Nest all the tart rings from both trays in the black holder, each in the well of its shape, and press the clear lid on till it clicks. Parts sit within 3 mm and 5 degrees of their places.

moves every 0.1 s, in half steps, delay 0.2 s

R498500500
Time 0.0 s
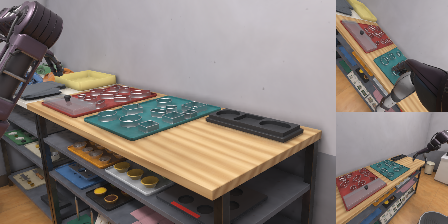C516 R393545532500600500562500579081t513490603i518589604m503590605r489590602l476588586e421503459

hold
Ri501500500r500491501l500498501
Rm501500500r500464495l502480506
Ri502500500m502500500r502446473l505455497
Rr502455456l506448474
Rl504465460
Rr501496480
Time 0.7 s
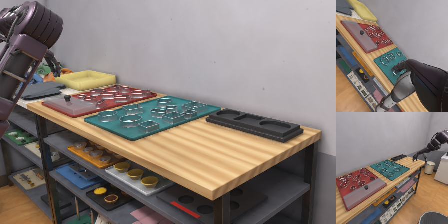C516 R393545532500600500562500579081t513490603i519589604m505590605r490544589l479556590e421503459

Rl500499487
Rr500500498l501500498
R498494502r500501496l500501498
R498482502r500500498l501500498e500482500
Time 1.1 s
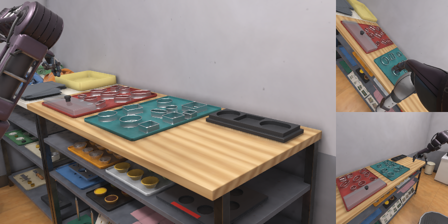C516 R393545532500600500562500579081t513489603i520589604m505590605r492533559l482532553e421503459

R498464502r500500498e500464500
R496450500r500500499l500500499e500450500
R496442500e498450500
R498444500e498452500
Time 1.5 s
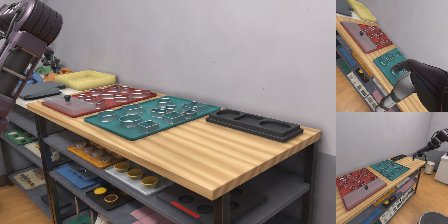C516 R393539532500600500562500579081t513489603i520589604m505590605r492533556l483532551e420497459

R498448502e498452500
R498456502e500454500
R498456502e500454500
R498464500e502456502
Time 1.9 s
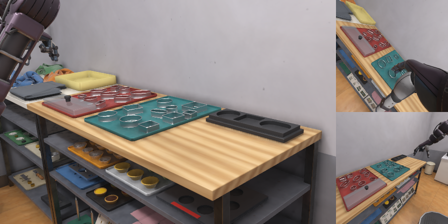C516 R393529532500600500562500579081t513489603i520589604m505590605r492534556l482533550e420488459

R498478500e502468502
hold
hold
hold
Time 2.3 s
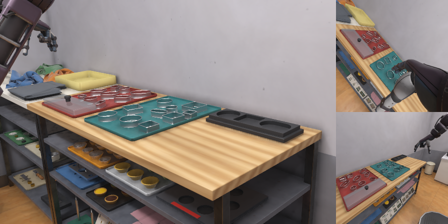C516 R393524532500600500562500579081t513489603i520589604m505590605r492534556l482533550e421481459

hold
hold
hold
R502502500500500504500
R510504501502498508500
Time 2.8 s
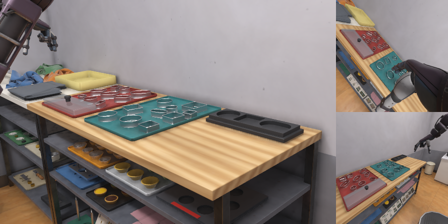C516 R393524532500600500562500579081t513489603i520589604m505590605r492534556l482533550e421482459

R520508501503498514500e540530492
R532510500505498520500e555544489
R542514498507500526500e567558484
R554518495508502530500e571568474
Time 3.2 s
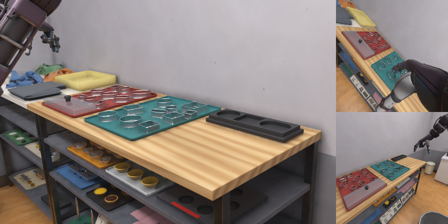C516 R398525532489599502560505580081t513489603i520589604m505590605r492534556l482533550e427487458

R567526492510506533500e574582464
R579534486512508535500e575596452
R593544477512512537500e571608440
R606552466514518535500e562616425
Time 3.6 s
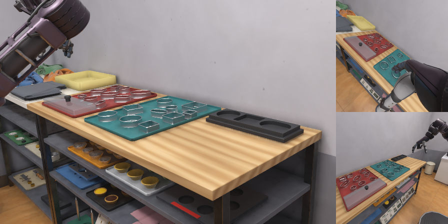C516 R411531530467594510561513578081t513489603i520589604m505590605r492534556l482533550e441502451

R617564452512524533500e549620408
R624574436512530531500e530618393
R625582419509536524500e508606378
R626590397505542518500e487594365
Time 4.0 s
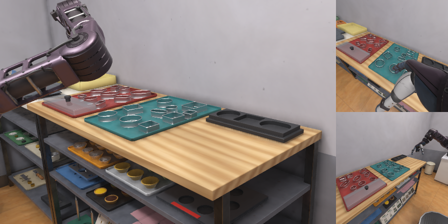C516 R434543521450583525570522568081t513489603i520589604m505590605r492534556l482533550e451524434

R619590376501544512500e467576362
R612588358496546506500
R598578345488546497500
R583564334482546491500
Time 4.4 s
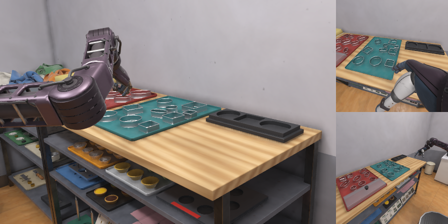C516 R457560497454579540585527545081t513489603i520589604m505590605r492534556l482533550e446540408

R565550327477542487500
R551530328473538485500e407462405
R539510338467534480500e406418423
R526492347463530478500e407396443
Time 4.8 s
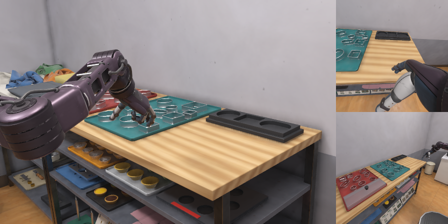C516 R469569467469587540595525520081t513489603i520589604m505590605r492534556l482533550e430540386

R515478365463524478500e416408463
R510468384465518480500e427418478
R505464406467514482500e440424493
R502462426469510484500e450432501
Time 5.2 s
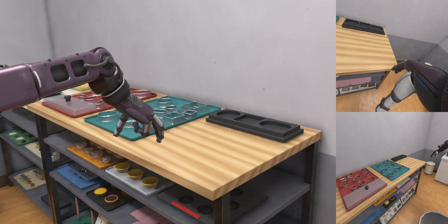C516 R474566439488597522599512498081t513489603i520589604m505590605r492534556l482533550e413521377

R499464444473506487500e460442508
R500468460478504491500e470454508
R499476474484504493500e481468509
R499488488e492484506
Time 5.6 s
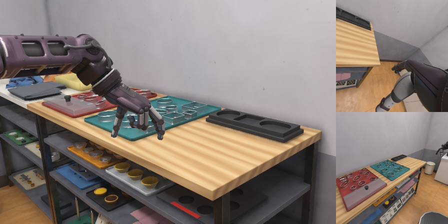C516 R475559426498600504600502492081t513489603i520589604m505590605r492534556l482533550e404509378

R498494498496500498500
hold
R500500502
hold
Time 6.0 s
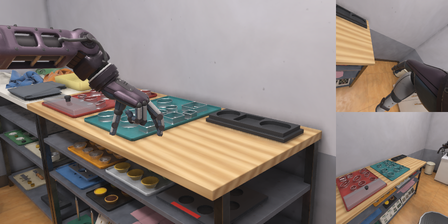C516 R475558424500600500600500491081t513489603i520589604m505590605r492534556l482533550e403507379

Rt500502501i500498501m500498500
R509508519500498500500t500512501i500485501m500488500
R524518539500492500500i500486501
R541530566500488500500t500513500i500489500m500488500
R554538583500484500500t500506501i500501500m500497500
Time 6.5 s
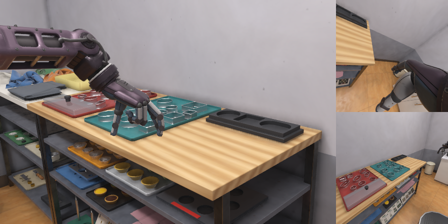C516 R477559427500600500600500493068t513499605i520577606m505581605r492534556l482533550e406508380

R559544593500480500500t500502500i500500499m500499500
R561546595500480500500t500509500i500497500m500497500
R561544597500480498500t501524497i499488500m500489499r500500498l500500498
R563542599500480498500t500500499i500498500m500499500r500500499l500500499
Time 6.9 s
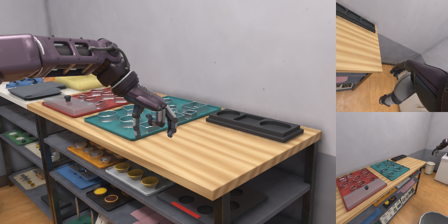C516 R488567444499600500600501505058t513505605i520575605m505576605r492534556l482533550e424516387

R565540598500478498500t500494500m500499500r500501500l501500500
R565542594500480498500r500500501l500500501e580674584
R563544593502482498500e561652597
R559542597500480498500e548596607
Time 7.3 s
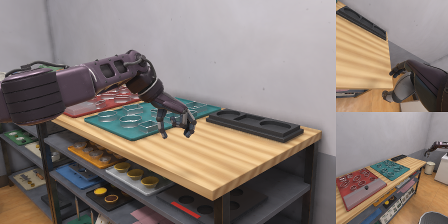C516 R500576462499600500598501519052t513508604i520572605m505572605r492534555l482533550e442542400

R544542578498484498500e530546580
R527546550498490498500e514518543
R513538521500496496500
R506520506
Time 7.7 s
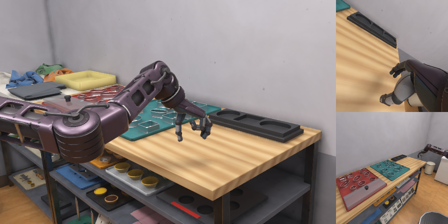C516 R509584476498600499596502528054t513506605i520573605m505572605r492534555l482533550e448556416

hold
hold
hold
hold
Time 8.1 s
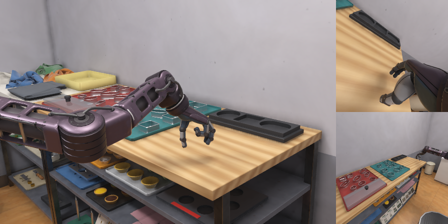C516 R510588478500600500596500529054t513506605i520573605m505572605r492534555l482533550e448556417

hold
R496496500
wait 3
B500500501
B501499505
B503497512
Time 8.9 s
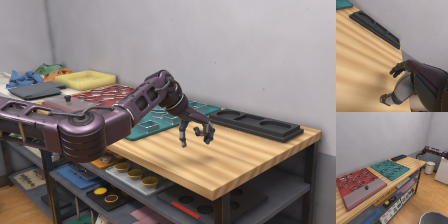C516 R510587477500600500596500529054t513506605i520573605m505572605r492534555l482533550e448556417

B504495520
B506493528
B508491536
B510489543
